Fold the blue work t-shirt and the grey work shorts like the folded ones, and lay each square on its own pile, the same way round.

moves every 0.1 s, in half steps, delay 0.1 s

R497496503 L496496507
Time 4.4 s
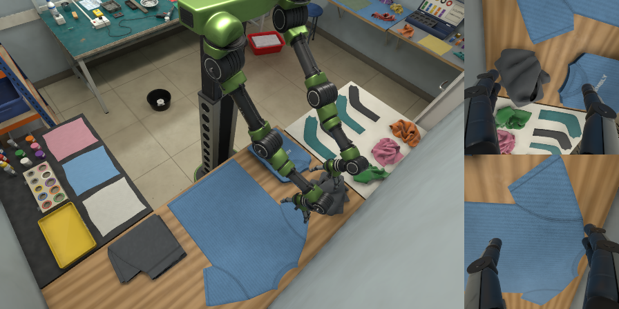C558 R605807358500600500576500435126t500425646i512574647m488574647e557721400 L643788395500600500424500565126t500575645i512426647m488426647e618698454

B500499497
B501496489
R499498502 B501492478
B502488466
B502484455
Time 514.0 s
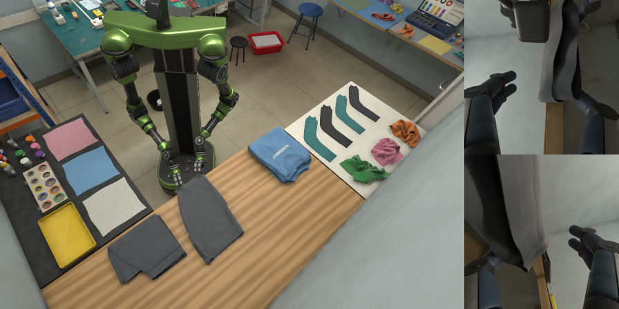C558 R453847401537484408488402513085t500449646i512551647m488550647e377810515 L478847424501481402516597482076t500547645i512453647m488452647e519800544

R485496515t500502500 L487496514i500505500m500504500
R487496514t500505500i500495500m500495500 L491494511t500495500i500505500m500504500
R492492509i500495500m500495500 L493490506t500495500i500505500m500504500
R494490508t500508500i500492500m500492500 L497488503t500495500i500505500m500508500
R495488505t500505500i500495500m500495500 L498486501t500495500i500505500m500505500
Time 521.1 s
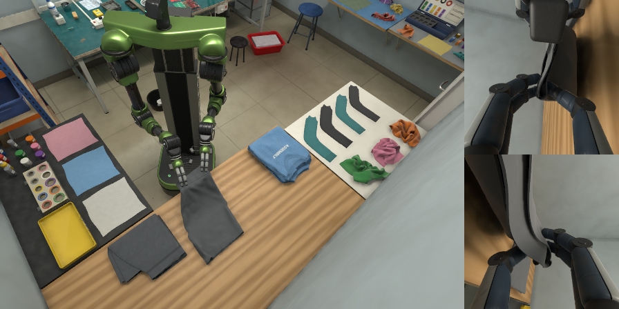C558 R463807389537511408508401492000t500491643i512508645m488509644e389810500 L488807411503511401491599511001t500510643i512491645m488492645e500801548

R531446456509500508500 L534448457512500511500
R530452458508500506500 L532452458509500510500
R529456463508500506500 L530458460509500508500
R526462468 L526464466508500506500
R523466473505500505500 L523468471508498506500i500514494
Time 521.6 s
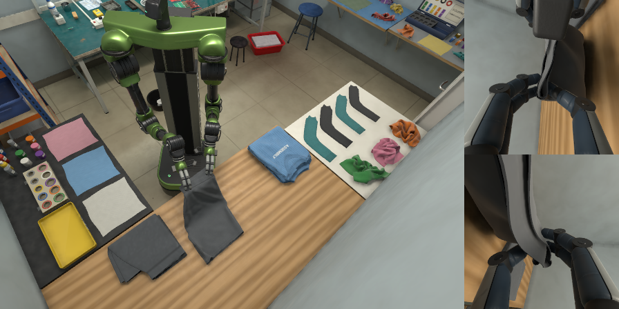C558 R469797379536519409513402485000t500491643i512508645m488509644e401806487 L494796402501519402483597518001t500510643i512491645m488492645e493808530

R517474479 L518474476505498505500
R513478482503500503500 L515478481504500505500
R509484487 L511486487503500503500
R506488492 L506490492
hold
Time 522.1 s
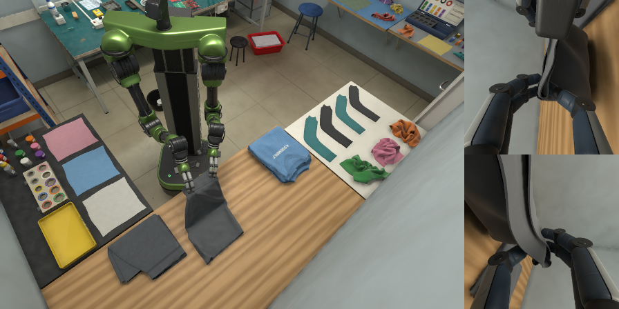C558 R474792374535522409516403482000t500491643i512508645m488509644e407803479 L499791396501523403480595523001t500510643i512491645m488492645e493810518

hold
hold
hold
L499498502
hold
R497498503
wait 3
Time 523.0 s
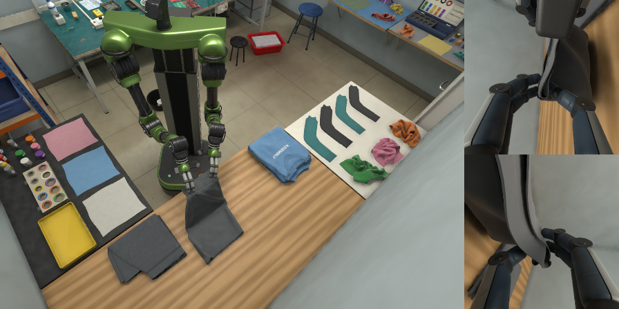C558 R474791373535522409516403482000t500491643i512508645m488509644e408803479 L499791395501524403479595523001t500510643i512491645m488492645e493810516

R499496502 L497496503
R499492502 L499492502
R499484502e501486498 L499484502e500486500
R499474502e501474498 L499474502e500474500
R499462502e500462500 L499464502e501462502
R497454503e499454498 L497454503e500456500
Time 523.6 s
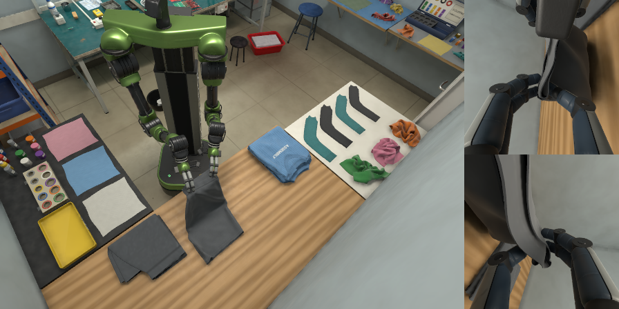C558 R474788373535522409516403482000t500491643i512508645m488509644e408801479 L499788395501524403479595523001t500510643i512491645m488492645e493808516

R497444503e501448498 L499444502e501450496
R498434501e505444495 L499434502e501448489
R499434502e505444495 L499436502e501448489
R499440502e503446495 L499440502e500448494
R497446503e501446498 L499444502e501448498
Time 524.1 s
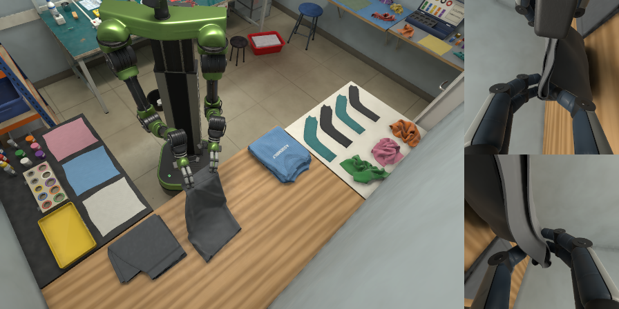C558 R474776373535522409516403482000t500491643i512508645m488509644e408790478 L499776396501524403479595523001t500510643i512491645m488492645e493798515

R499446502e499446498 L499446502e499448498
R497448503e500448500 L499448502e500448500
R499446502e501448498 L497446503e499448498
R499448502e500448500 L497448503e500448500
R499446502e501446498 L497444503e499448498
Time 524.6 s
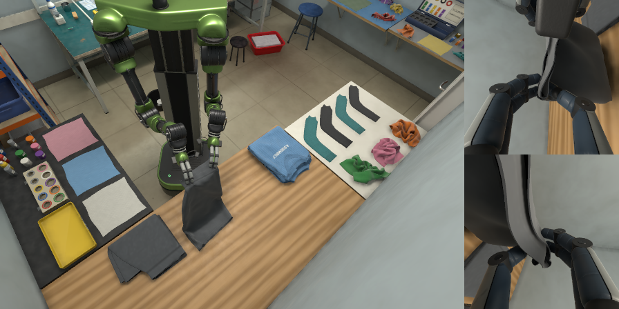C558 R474765373535522409516403482000t500491643i512508645m488509644e408779478 L499765396501524403479595523001t500510643i512491645m488492645e493787515

R499448502e500446500 L499448502e500448500
R497448503e500448500 L499448502e500448500
R497446503e501448498 L499446502e499448498
R497446503e501448498 L499446502e499448498
R499444502e501446498 L499444502e501448496
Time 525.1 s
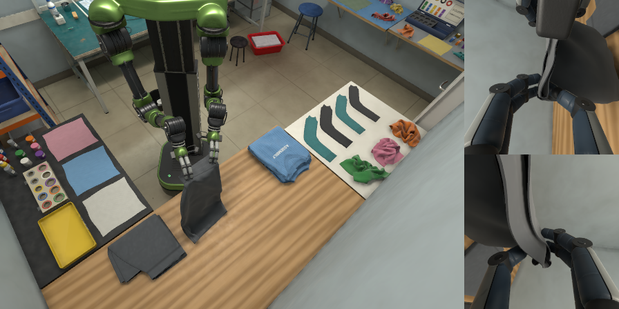C558 R474754373535522409516403482000t500491643i512508645m488509644e408768478 L499754396501524403479595523001t500510643i512491645m488492645e493776515

R499446502e501446498 L499448502e500448500
R499446502e501446498 L499446502e500448500
R499446502e501446498 L499448502e500448500
R497446503e501446498 L497446503e499448498
R497444503e501446498 L497446503e501448498
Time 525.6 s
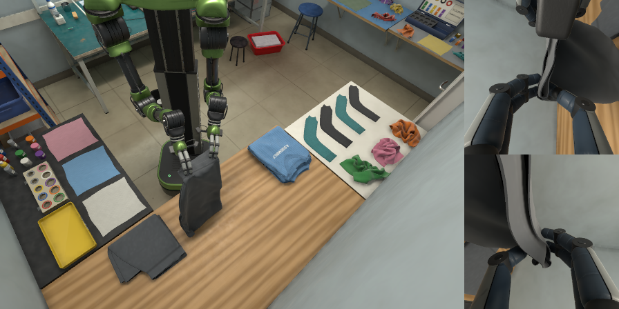C558 R474743373535522409516403482000t500491643i512508645m488509644e408757478 L499743395501524403479595523001t500510643i512491645m488492645e493764515

R497446503e499448498 L497446503e500448500
R499446502500500500500e501446498 L499446502e499448498
R499446502e501446498 L499446502e499448498
R499446502e501446498 L499446502e499448498
R499448502e500448500 L499448502e500448500
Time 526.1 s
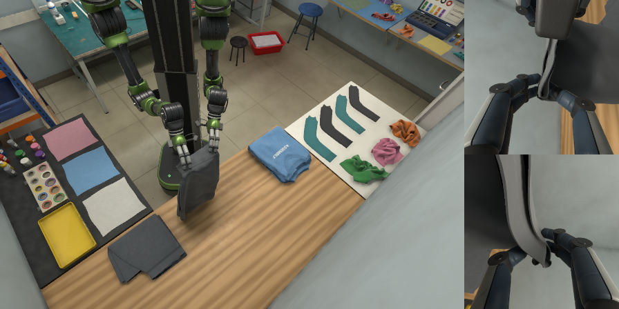C558 R474731373535523409516403482000t500491643i512508645m488509644e408746478 L499731395501524403479595523001t500510643i512491645m488492645e493753515

R497454503e497450503 L499454502e499448504
R497464503e497456503 L497464503e498452509
R497474503e497468503 L497476505e500466506
L497486505
hold
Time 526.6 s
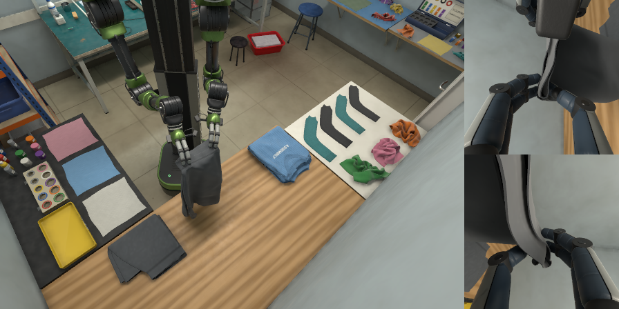C558 R474724373535523409516403482000t500491643i512508645m488509644e408736479 L499724396501524403479595523001t500510643i512491645m488492645e493743516

L499496502
hold
hold
hold
hold
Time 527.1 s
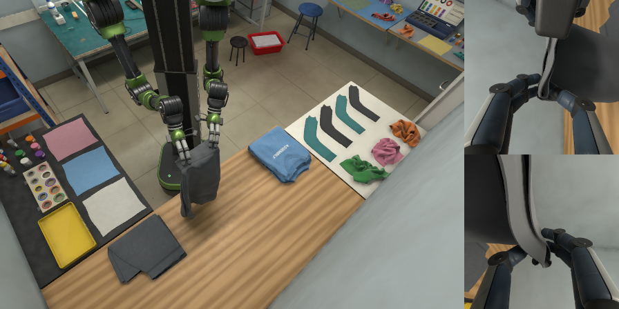C558 R474723373535523409516403482000t500491643i512508645m488509644e408735479 L499723395501524403479595523001t500510643i512491645m488492645e493742516

hold
hold
hold
hold
hold
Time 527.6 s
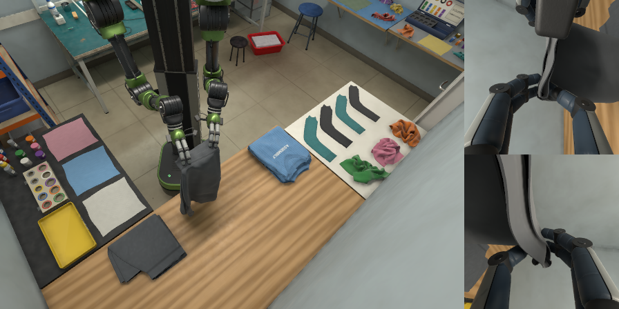C558 R474723373535523409516403482000t500491643i512508645m488509644e408735479 L499723396501524403479595523001t500510643i512491645m488492645e493742516

hold
hold
hold
hold
hold
